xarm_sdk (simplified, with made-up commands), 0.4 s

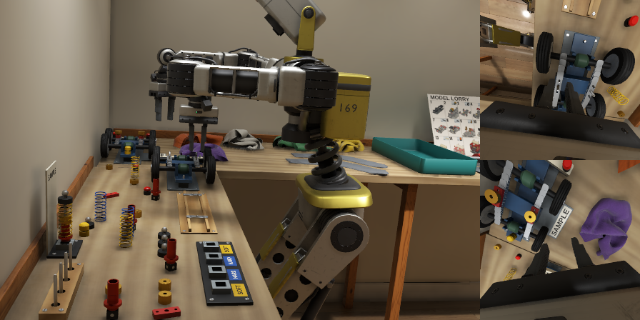R 430 -460 150, 0 0 -100, -68 -73 0, 44. L 306 -148 108, 0 0 -100, 100 4 0, 21. Base. Camera 291 1311 384, -8 -98 -21, -100 6 7
right.set_servo_cartesian([429.6, -459.8, 150.4, -179.8, 0.1, -43.0])
right.set_gripper_position(341)
left.set_servo_cartesian([306.5, -148.0, 108.3, 179.9, 0.0, 92.1])
left.set_gripper_position(164)
base.move(0.0, 0.0, 0.0)

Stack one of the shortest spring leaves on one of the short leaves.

right.set_servo_cartesian([429.8, -459.2, 150.7, -179.8, 0.1, -43.0])
left.set_servo_cartesian([303.2, -42.7, 107.0, 180.0, -0.1, 68.6])
